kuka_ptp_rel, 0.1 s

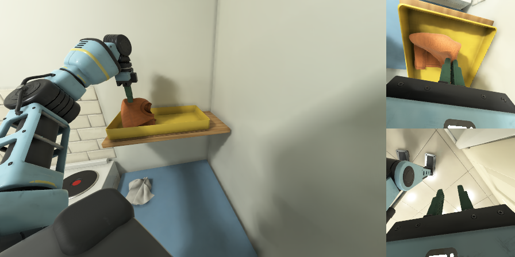R joints -13 37 -46 88 10 -47 29, 62 -284 550, 0 0 -100, 35 -94 0, 32. L joints 146 62 -112 55 90 -115 125, 401 632 1336, 7 9 -99, 67 74 12, 4. Torso joints 517. Base. Head 36 26. Camera 87 53 1473, 73 52 -44, 58 -81 0

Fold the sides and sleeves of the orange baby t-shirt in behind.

L: PTP_REL {A1 -0.20, A2 0.31, A3 0.00, A4 -0.46, A5 -0.21, A6 0.14, A7 -0.87}
L: GRIP(1.7)
